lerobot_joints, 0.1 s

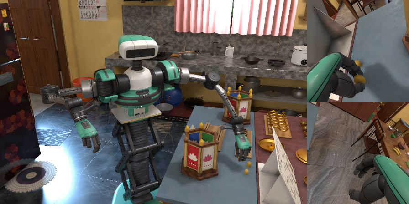R joints 102 104 -89 122 91 -62 3, 397 -400 331, 0 0 -100, 96 26 0, 34, tips 15 22 124, 24 71 125, 6 71 125, -10 40 66, -21 39 60. L joints 61 73 -88 82 92 -24 -11, 503 432 61, 0 0 -100, -97 26 0, 16, tips 14 -32 125, 22 -62 126, 4 -64 127, -10 -40 66, -21 -39 59. Torso joints 317. Base. Camera 1491 -624 1031, -82 41 -40, 45 89 -2
{"right_j1.pos": 101.8, "right_j2.pos": 104.3, "right_j3.pos": -89.0, "right_j4.pos": 121.7, "right_j5.pos": 91.4, "right_j6.pos": -62.4, "right_j7.pos": 2.6, "right_grip.pos": 35, "right_thumb_x.pos": 15.4, "right_thumb_y.pos": 22.2, "right_thumb_z.pos": 124.1, "right_index_x.pos": 23.6, "right_index_y.pos": 70.9, "right_index_z.pos": 125.3, "right_middle_x.pos": 6.2, "right_middle_y.pos": 71.5, "right_middle_z.pos": 125.4, "right_ring_x.pos": -9.9, "right_ring_y.pos": 40.1, "right_ring_z.pos": 66.2, "right_little_x.pos": -21.2, "right_little_y.pos": 39.1, "right_little_z.pos": 59.8, "left_j1.pos": 61.2, "left_j2.pos": 73.5, "left_j3.pos": -88.0, "left_j4.pos": 82.0, "left_j5.pos": 92.4, "left_j6.pos": -23.7, "left_j7.pos": -11.1, "left_grip.pos": 16, "left_thumb_x.pos": 13.7, "left_thumb_y.pos": -32.4, "left_thumb_z.pos": 125.3, "left_index_x.pos": 21.7, "left_index_y.pos": -62.4, "left_index_z.pos": 126.2, "left_middle_x.pos": 4.2, "left_middle_y.pos": -63.6, "left_middle_z.pos": 127.1, "left_ring_x.pos": -9.7, "left_ring_y.pos": -40.3, "left_ring_z.pos": 65.7, "left_little_x.pos": -20.7, "left_little_y.pos": -38.9, "left_little_z.pos": 59.4, "t1.pos": 317.2, "forward.pos": 0.0, "left.pos": 0.0, "turn_left.pos": 0.0}

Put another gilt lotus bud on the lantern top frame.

{"right_j1.pos": 101.8, "right_j2.pos": 104.4, "right_j3.pos": -89.0, "right_j4.pos": 121.7, "right_j5.pos": 91.4, "right_j6.pos": -62.4, "right_j7.pos": 2.6, "right_grip.pos": 36, "right_thumb_x.pos": 15.4, "right_thumb_y.pos": 22.1, "right_thumb_z.pos": 124.1, "right_index_x.pos": 23.6, "right_index_y.pos": 70.8, "right_index_z.pos": 125.3, "right_middle_x.pos": 6.2, "right_middle_y.pos": 71.5, "right_middle_z.pos": 125.4, "right_ring_x.pos": -9.9, "right_ring_y.pos": 40.0, "right_ring_z.pos": 66.4, "right_little_x.pos": -20.5, "right_little_y.pos": 39.0, "right_little_z.pos": 59.2, "left_j1.pos": 64.5, "left_j2.pos": 77.6, "left_j3.pos": -85.9, "left_j4.pos": 88.0, "left_j5.pos": 89.1, "left_j6.pos": -29.0, "left_j7.pos": -6.7, "left_grip.pos": 1, "left_thumb_x.pos": 15.3, "left_thumb_y.pos": -46.4, "left_thumb_z.pos": 121.3, "left_index_x.pos": 21.0, "left_index_y.pos": -55.9, "left_index_z.pos": 124.7, "left_middle_x.pos": 4.5, "left_middle_y.pos": -58.9, "left_middle_z.pos": 125.6, "left_ring_x.pos": -9.7, "left_ring_y.pos": -40.1, "left_ring_z.pos": 65.2, "left_little_x.pos": -21.1, "left_little_y.pos": -38.8, "left_little_z.pos": 59.6, "t1.pos": 317.2, "forward.pos": 0.0, "left.pos": 0.0, "turn_left.pos": 0.0}
